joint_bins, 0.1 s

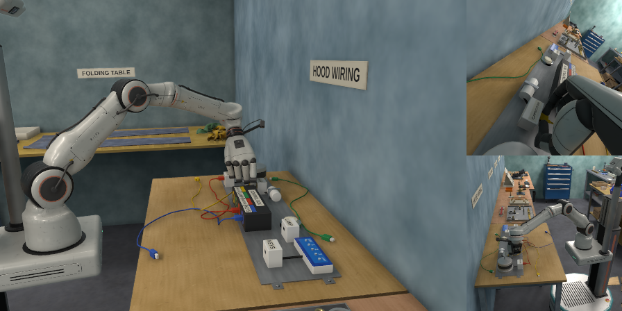R joints -22 44 66 -69 107 99, 713 105 21, 13 -5 -99, -20 -98 2, 3, tips 23 49 154, 26 82 157, 9 64 89, -14 61 80, -31 59 73. Torso joints 411. Base. Camera 251 -1172 483, 29 93 -24, 95 -30 -2

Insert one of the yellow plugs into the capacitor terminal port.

128 127 130 128 126 129 0 128 128 128 128 128 128 128 128 128 128 128 128 128 128 128 128 128 128 128
